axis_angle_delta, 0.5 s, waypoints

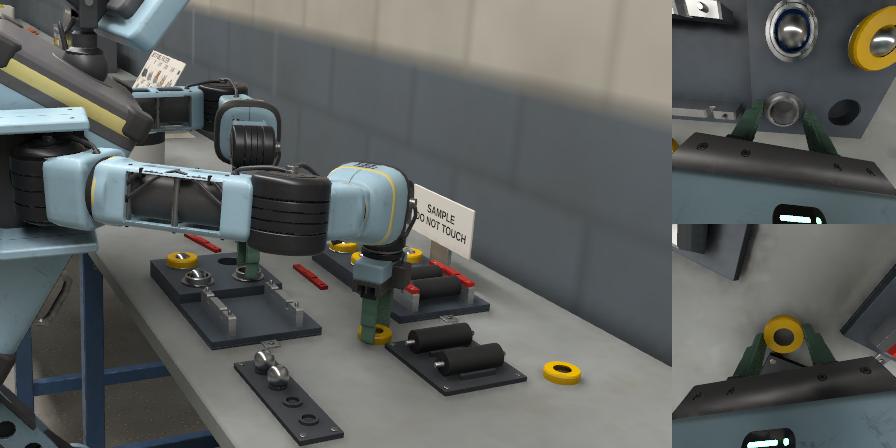R 544 -239 16, -1 -1 -100, 67 74 -1, 52. L 389 -17 52, -1 -1 -100, -1 100 -1, 55. Base. Camera 53 -1455 564, 31 91 -28, 95 -31 6

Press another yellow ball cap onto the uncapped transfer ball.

right position: -1.6 1.6 7.0; rotation: 0.38 0.92 0.12 0.3; gripper: 4.3
left position: 0.9 6.0 4.0; rotation: 1.00 0.06 -0.03 0.7; gripper: 4.7
base: 0.0 0.1 0.0
